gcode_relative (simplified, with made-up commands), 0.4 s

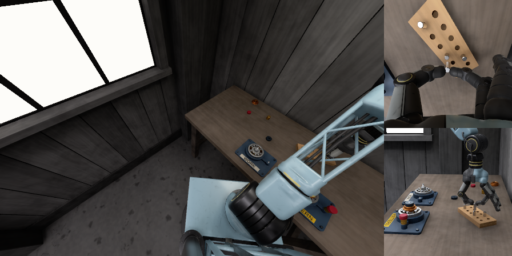R 421 -619 943, 0 0 -100, 58 -81 0, 7, tips 0 -17 157, 30 107 170, 0 13 159, -30 107 170. Base. Camera 13 208 1689, 58 5 -81, 9 -100 0

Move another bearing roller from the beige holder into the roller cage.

G91 G1 X-0.4 Y90.8 Z12.1 A-0.4 B0.0 C3.2 S0.0
M100 (thumb) 0.0 -1.0 1.0
M100 (index) 0.0 -4.4 2.0
M100 (middle) 0.0 3.0 2.1
M100 (ring) 0.0 -7.1 3.4
